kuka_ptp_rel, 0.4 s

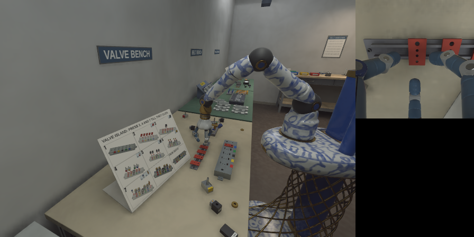R joints -13 49 -33 101 38 42 -80, 523 -92 56, -1 0 -100, 76 65 -1, 46, tips 0 -31 146, 27 16 147, -26 15 147. Torso joints 594. Base. Camera 632 798 565, 5 -92 -38, -100 -6 1

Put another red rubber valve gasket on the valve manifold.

PTP_REL {A1 0.59, A2 1.51, A3 0.62, A4 -1.64, A5 0.25, A6 0.00, A7 0.29}
GRIP(45.9)
